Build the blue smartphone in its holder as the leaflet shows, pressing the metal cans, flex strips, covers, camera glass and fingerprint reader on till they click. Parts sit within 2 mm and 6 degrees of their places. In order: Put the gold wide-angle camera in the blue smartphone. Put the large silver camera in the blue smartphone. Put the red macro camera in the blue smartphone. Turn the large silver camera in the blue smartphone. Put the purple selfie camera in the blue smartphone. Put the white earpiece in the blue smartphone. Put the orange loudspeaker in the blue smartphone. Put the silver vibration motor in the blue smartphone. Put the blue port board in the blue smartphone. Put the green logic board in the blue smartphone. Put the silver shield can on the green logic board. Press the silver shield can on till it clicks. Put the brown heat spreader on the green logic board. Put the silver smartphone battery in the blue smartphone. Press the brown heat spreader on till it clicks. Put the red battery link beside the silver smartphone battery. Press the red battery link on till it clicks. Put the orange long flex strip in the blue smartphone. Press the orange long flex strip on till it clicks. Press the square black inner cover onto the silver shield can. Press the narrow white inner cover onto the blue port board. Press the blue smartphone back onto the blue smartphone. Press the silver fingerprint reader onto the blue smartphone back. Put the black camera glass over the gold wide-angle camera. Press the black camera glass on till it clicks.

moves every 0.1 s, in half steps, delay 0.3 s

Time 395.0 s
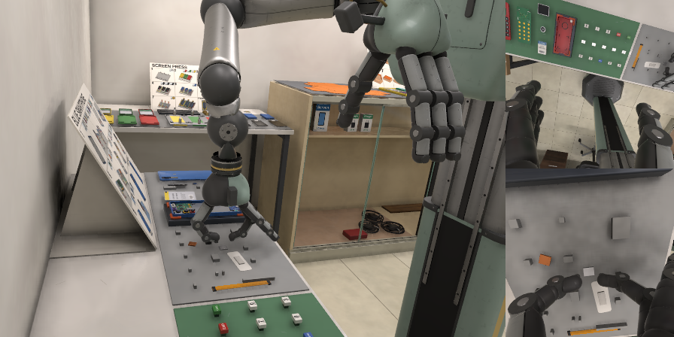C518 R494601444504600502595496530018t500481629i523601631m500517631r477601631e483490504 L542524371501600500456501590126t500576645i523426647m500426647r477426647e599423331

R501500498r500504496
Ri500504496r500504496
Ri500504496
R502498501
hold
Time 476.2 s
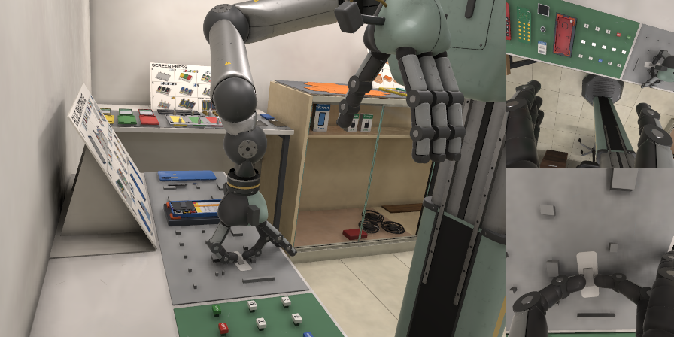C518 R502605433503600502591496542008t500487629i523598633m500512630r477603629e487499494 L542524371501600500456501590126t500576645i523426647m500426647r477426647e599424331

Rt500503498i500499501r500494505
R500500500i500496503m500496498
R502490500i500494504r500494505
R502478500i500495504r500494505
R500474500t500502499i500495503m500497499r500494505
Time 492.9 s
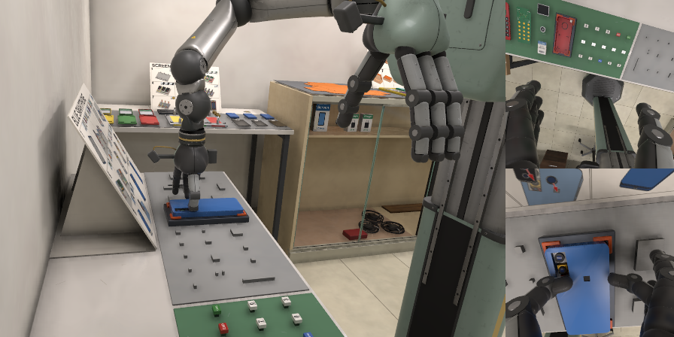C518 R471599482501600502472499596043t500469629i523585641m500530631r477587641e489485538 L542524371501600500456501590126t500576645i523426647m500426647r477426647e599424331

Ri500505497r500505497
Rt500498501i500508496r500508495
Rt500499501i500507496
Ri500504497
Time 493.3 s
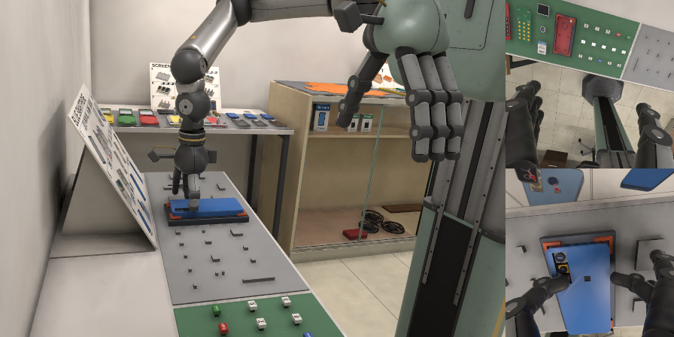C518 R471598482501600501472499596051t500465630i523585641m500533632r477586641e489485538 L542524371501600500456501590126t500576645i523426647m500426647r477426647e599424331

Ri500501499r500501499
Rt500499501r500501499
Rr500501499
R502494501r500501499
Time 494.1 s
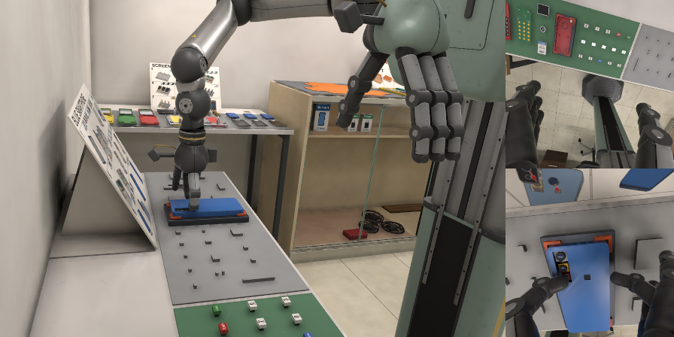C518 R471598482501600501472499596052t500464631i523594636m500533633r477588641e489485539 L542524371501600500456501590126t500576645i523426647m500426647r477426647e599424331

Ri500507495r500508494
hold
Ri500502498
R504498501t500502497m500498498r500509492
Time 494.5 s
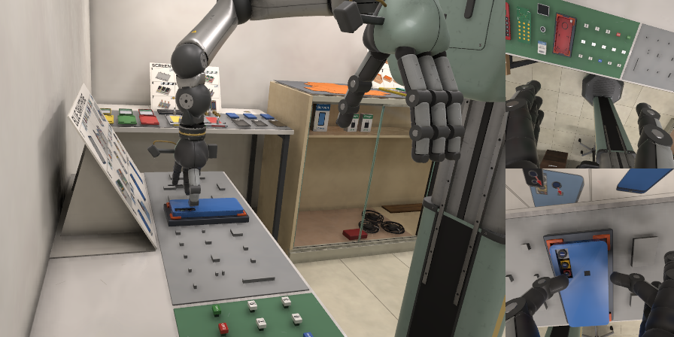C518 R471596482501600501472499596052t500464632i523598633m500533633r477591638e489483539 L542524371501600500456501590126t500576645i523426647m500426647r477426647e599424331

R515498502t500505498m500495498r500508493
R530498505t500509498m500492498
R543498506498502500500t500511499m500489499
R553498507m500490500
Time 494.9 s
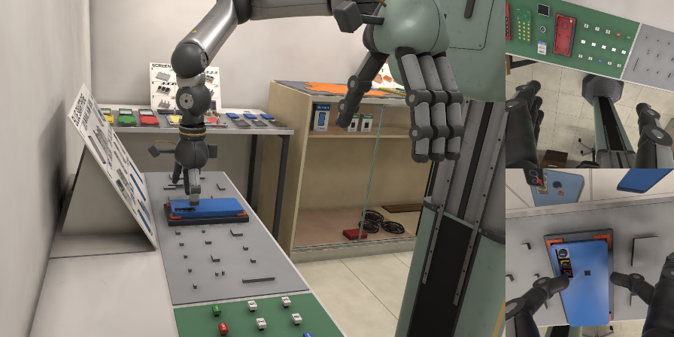C518 R472595482501600501472499596049t500465630i523600631m500532632r477597634e489483539 L542524371501600500456501590126t500576645i523426647m500426647r477426647e599424331

R551498508499502502500t500507500m500495500
R545500507t500503500m500496500
R534500504
R521500501t500501500
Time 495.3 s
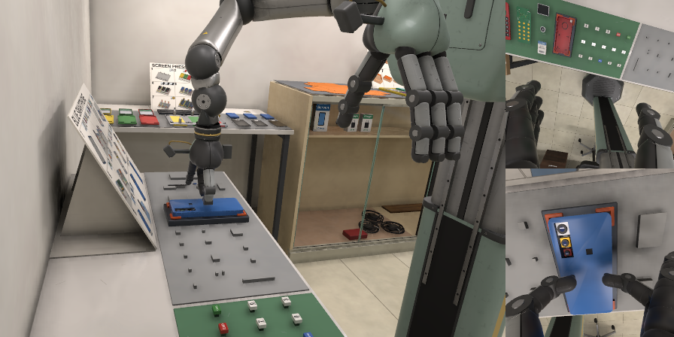C518 R481595483500600500473500596029t500475629i523600632m500522631r477600632e491484543 L542524371501600500456501590126t500576645i523426647m500426647r477426647e599424331

R511504501t500499499m500497499
R506510500t500504498i500501499m500490496r500500499
R502512501t500501500i500503497m500500501r500503497
R502512501i500504496m500502501r500504496
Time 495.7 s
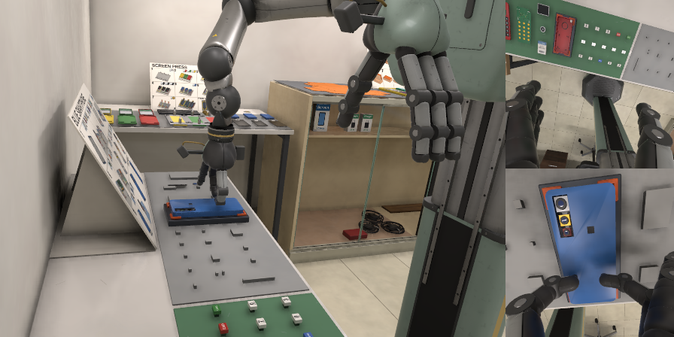C518 R487596483500600500473500596024t500478629i523600632m500519630r477600632e492485545 L542524371501600500456501590126t500576645i523426647m500426647r477426647e599424331

R502510500t500500501i500504496r500502498
R502508500i500503498r500502498
R502506500m500502501r500502498e496498491
R502508501i500504496r500505496
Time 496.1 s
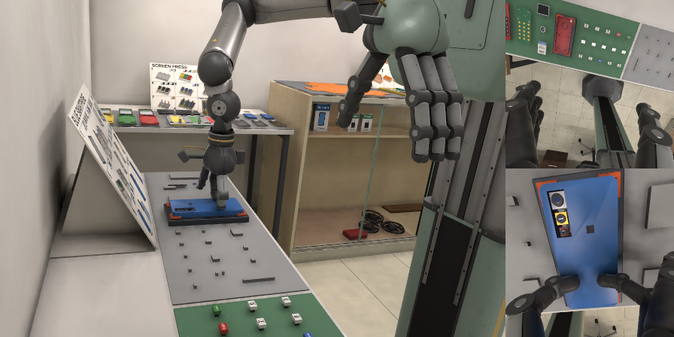C518 R487599484500600500473500596020t500479629i523599632m500517630r477599632e492486545 L542524371501600500456501590126t500576645i523426647m500426647r477426647e599424331

Ri500502498m500502502
Rt500499502m500502502
Rr500504497
Rm500502503
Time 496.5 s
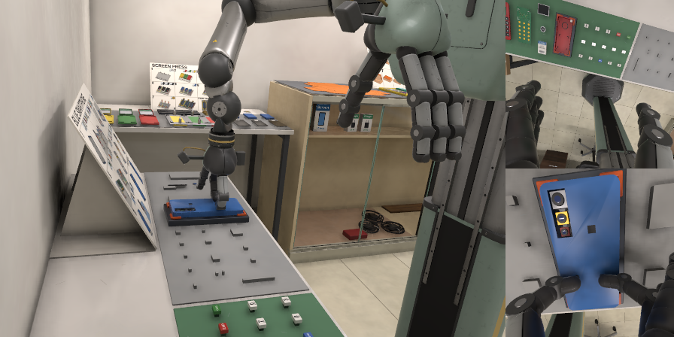C518 R487599483500600500473500596021t500480628i523602630m500518629r477598633e492485544 L542524371501600500456501590126t500576645i523426647m500426647r477426647e599423331

R500504502
R501490504t500498503m500503503
R497476513500504500500t500500502m500501502
R486476543502512500500t500503499m500495498r500499500
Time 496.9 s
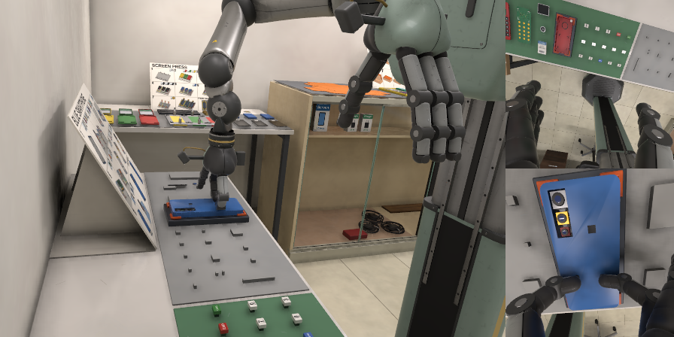C518 R487599483500600500473500596021t500480628i523603629m500518629r477602630e492486544 L542524371501600500456501590126t500576645i523426647m500426647r477426647e599424331

R474482575502518501500t500510495i500495504m500485492r500495504
R464490596502522501500t500501499i500500501m500498499r500501500
R463496604502524500500t500505498i500497502m500493497r500499501
R461498607502526500500t500498502i500502498m500505504r500502498
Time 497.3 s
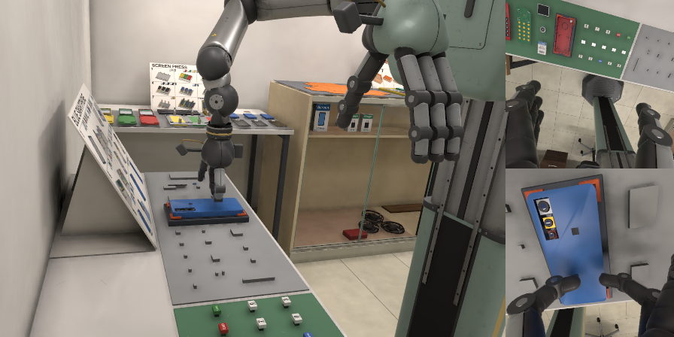C518 R485595490500600501479499598020t500480629i523603629m500518631r477602629e494484548 L542524370501600500456501590126t500576645i523426647m500426647r477426647e599424331

R461500605502524501500r500501499
R463500598504524501500t500498501
R467500591504522499500
R474504575502518500500m500501500
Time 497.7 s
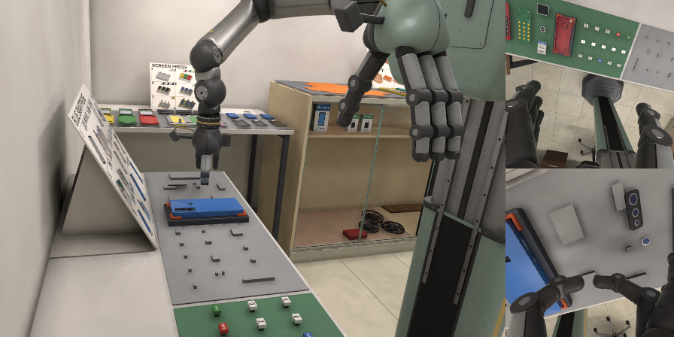C518 R477594512500600502497498600011t500484628i523600631m500512629r477601630e503481562 L542524371501600500456501590126t500576645i523426647m500426647r477426647e599424331

R481512554502512501500
R491518529502508501500i500501500
R498518509
R501510498
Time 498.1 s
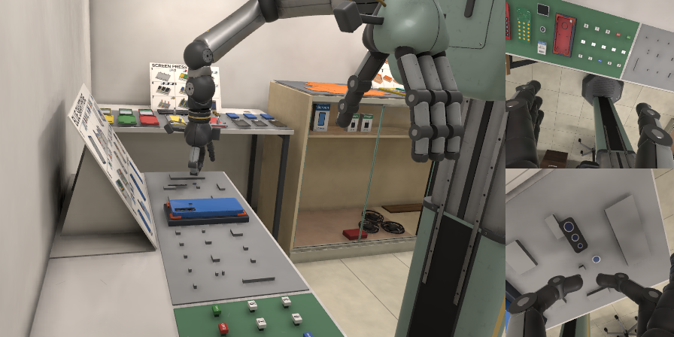C518 R470596531501600504512496599016t500482629i523602629m500516631r477602629e510480570 L542524371501600500456501590126t500576645i523426647m500426647r477426647e599424331

R501502498
hold
hold
R504508499
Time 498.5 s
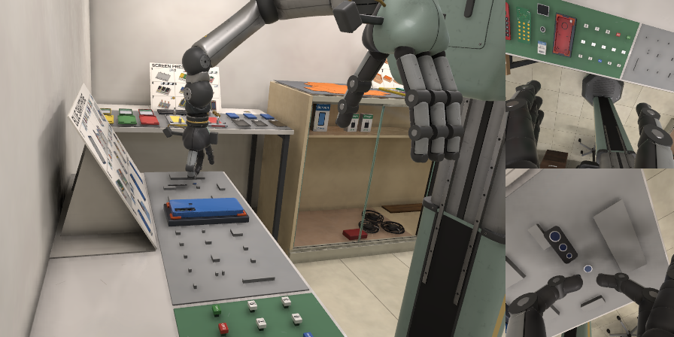C518 R469599533501600505514495599016t500482629i523603629m500516631r477602629e510481569 L542524371501600500456501590126t500576645i523426647m500426647r477426647e599424331

R504518499e489500490
R504522499
R501518498
R504516499
R502510500
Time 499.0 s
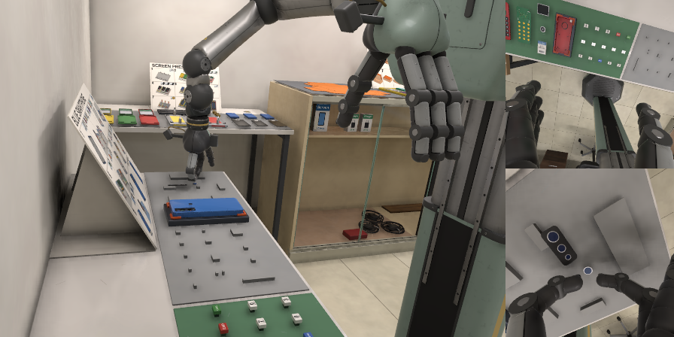C518 R469601533501600505514495599016t500482629i523603629m500516631r477602629e509481568 L542524371501600500456501590126t500576645i523426647m500426647r477426647e599424331

hold
hold
R504498499
hold
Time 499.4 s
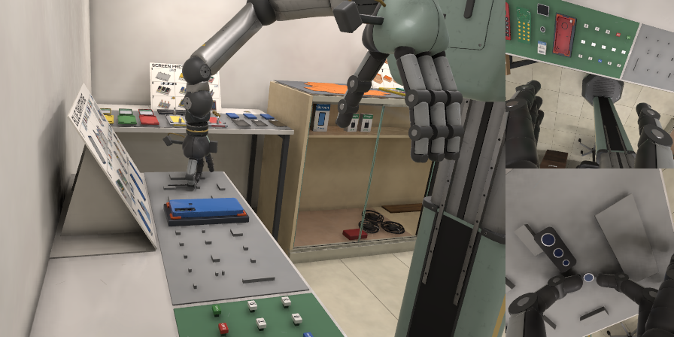C518 R469605533501600505514495599016t500482629i523603629m500516631r477602629e507482567 L542524371501600500456501590126t500576645i523426647m500426647r477426647e599424331

Rt500502500m500498500
Rt500505500m500495500
hold
Rt500504500m500495500
Rt500504500m500495500
Rt500499500m500498499
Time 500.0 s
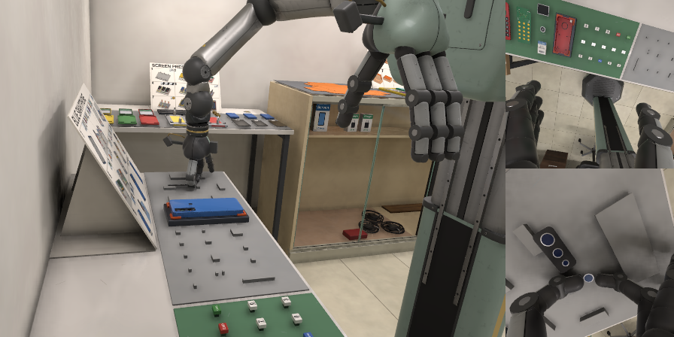C518 R469605533501600505514495599011t500484629i523603629m500513631r477602629e507482567 L542524371501600500456501590126t500576645i523426647m500426647r477426647e599424331

Rt500501499i500497502m500495497r500497503
Rt500501498i500494505r500495505
Rt500503498i500494505m500494497r500494505
Ri500494505r500494505
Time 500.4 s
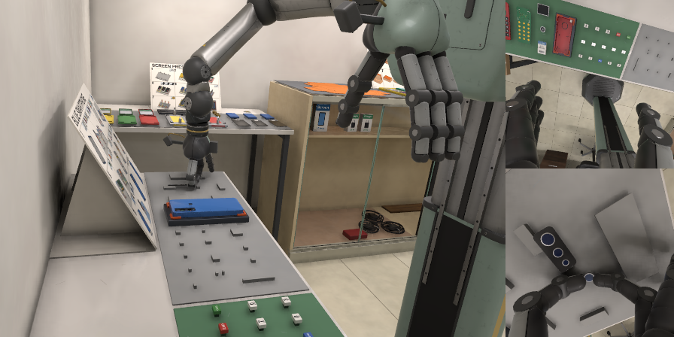C518 R469605533501600505514495599008t500486629i523603629m500511631r477602629e508482567 L542524371501600500456501590126t500576645i523426647m500426647r477426647e599424331

Ri500494505r500494505
Ri500493505r500493505
Ri500494504
hold
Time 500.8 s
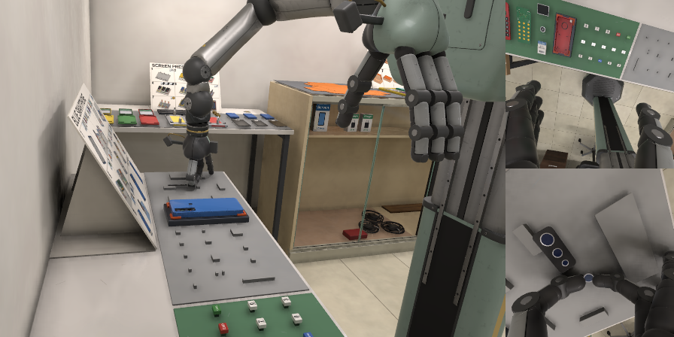C518 R469605533501600505514495599008t500486629i523596635m500511631r477596635e508482567 L542524371501600500456501590126t500576645i523426647m500426647r477426647e599424331

R501498498i500495503r500495503
R501488498i500494504r500494504
R501476498
R502474500i500495503r500495503
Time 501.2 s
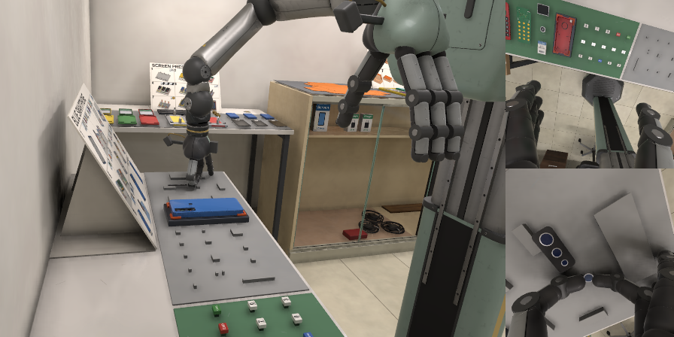C518 R469605533501600505514495599007t500485629i523592637m500511631r477592637e507482567 L542524371501600500456501590126t500576645i523426647m500426647r477426647e599424331

R502480500
R504488499
Rt500504498i500498501r500498501
hold
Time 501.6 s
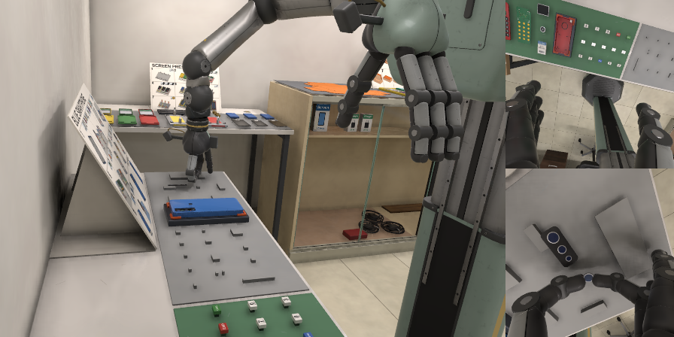C518 R469601533501600505514495599007t500485629i523586641m500511631r477586641e509481568 L542524371501600500456501590126t500576645i523426647m500426647r477426647e599424331

R502498500
R502496500
R502484500
R503472495
R506468474
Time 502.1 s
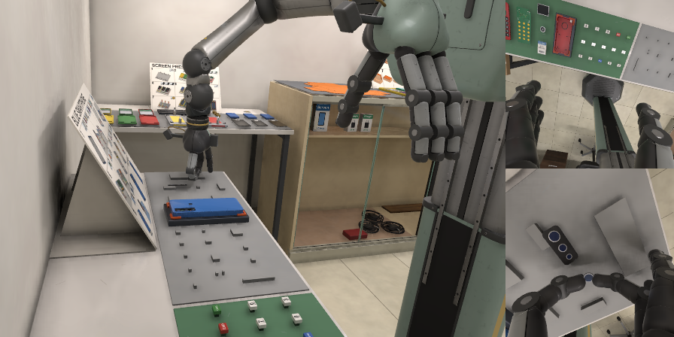C518 R469600533501600505514495599007t500486629i523584642m500511631r477584642e509481568 L542524371501600500456501590126t500576645i523426647m500426647r477426647e599424331

R508472449498502500500
R509482421498506500500
R508492403500506498500
R510498394500506498500
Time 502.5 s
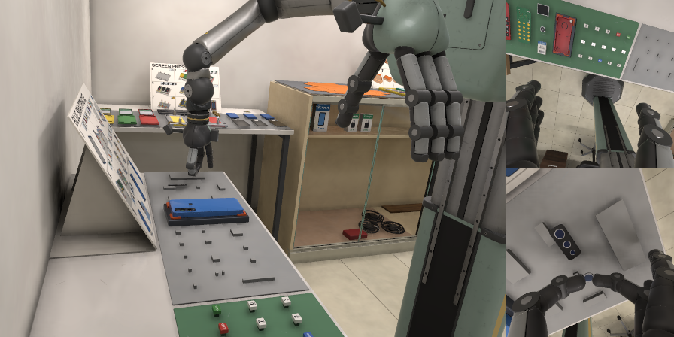C518 R469596531501600505514495599007t500486629i523584642m500511631r477584642e510479569 L542524371501600500456501590126t500576645i523426647m500426647r477426647e599424331

R510498392498506500500e448508433
R511498396498506500500e452506432
R511496404498506500500e459508434
R512498417498506499500
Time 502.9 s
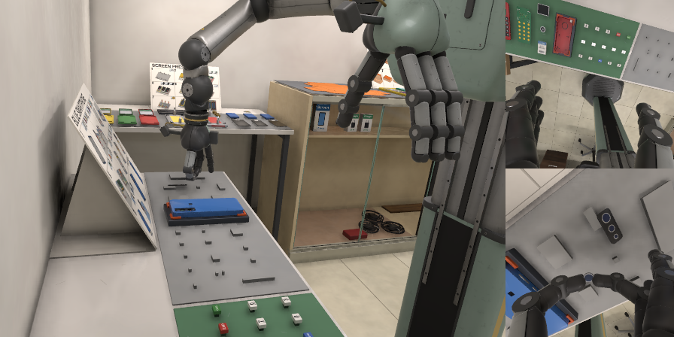C518 R470594511501600504519496598007t500486629i523584642m500511631r477584642e502481560 L542524371501600500456501590126t500576645i523426647m500426647r477426647e599424331

R507500428498506499500
R507504445
R506508457500502500500
R502510477
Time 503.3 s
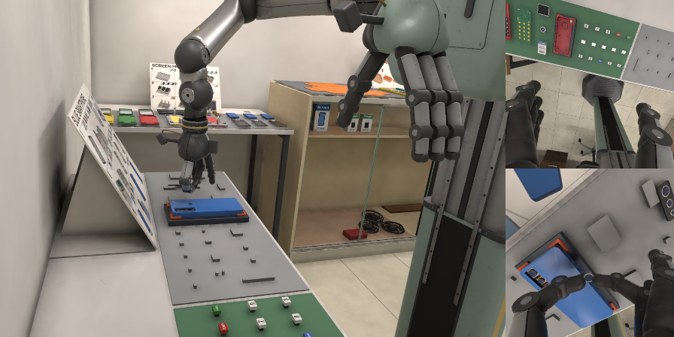C518 R472594490501600502523498597007t500486629i523584642m500511631r477584642e493483547 L542524371501600500456501590126t500576645i523426647m500426647r477426647e599424331

R502512493
hold
R502502501
hold
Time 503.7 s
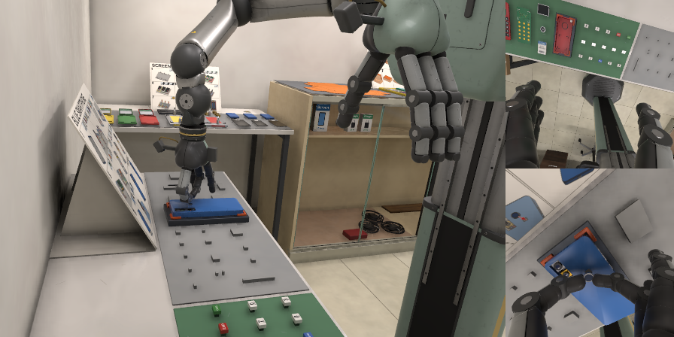C518 R472596481502600502525497597007t500486629i523584642m500511631r477584642e489485539 L542524371501600500456501590126t500576645i523426647m500426647r477426647e599424331

hold
R502502500500502502500
R502504500502504501500
hold
